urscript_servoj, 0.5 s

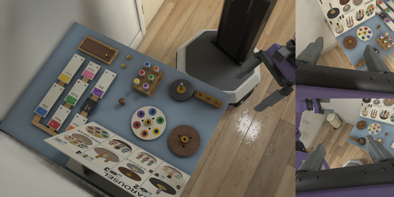R joints 144 63 85 122 121 70 -5, 356 -66 582, 24 75 -61, 83 -49 -27, 94. L joints 139 114 67 139 57 86 -20, 434 365 387, 72 -16 -67, -34 -93 -14, 94. Torso joints 808. Camera 775 455 1137, -17 -31 -93, -75 66 -9
servoj([2.5066, 1.1050, 1.4771, 2.1286, 2.1048, 1.2258, -0.0951]) # right
rq_move(0) # right
servoj([2.4177, 1.9875, 1.1729, 2.4293, 0.9888, 1.5063, -0.3477]) # left
rq_move(0) # left
set_torso([0.808])

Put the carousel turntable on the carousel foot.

servoj([2.5058, 1.1060, 1.4766, 2.1293, 2.1046, 1.2254, -0.0960]) # right
servoj([2.1077, 1.5019, 1.1551, 2.2508, 0.8250, 1.4506, 0.1677]) # left
